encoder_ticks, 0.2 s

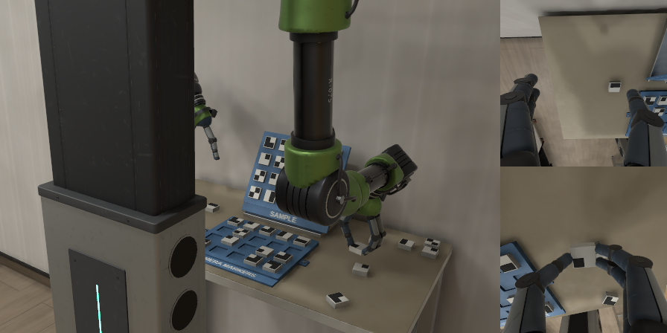R joints 8 -2 92 39 -87 94, 464 -208 62, 0 -1 -100, -23 -97 1, 32, tips 0 -25 145, 12 24 146, -12 24 146. L joints 25 36 54 36 -110 65, 613 400 158, -1 0 -100, -13 -99 0, 126, tips 0 75 145, 12 -74 147, -12 -74 147. Torso joints 775. Base. Camera -629 -540 632, 81 49 -32, 52 -85 3
2144,2028,3098,2495,1056,3115,32,0,-25,145,12,24,146,-12,24,146,2329,2463,2662,2452,791,2785,126,0,75,145,12,-74,147,-12,-74,147,775,0,0,2048

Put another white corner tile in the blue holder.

2007,2002,3123,2495,1098,3169,17,0,-17,143,12,18,145,-12,18,145,2329,2463,2661,2452,791,2785,126,0,75,145,12,-74,147,-12,-74,147,775,0,0,2048
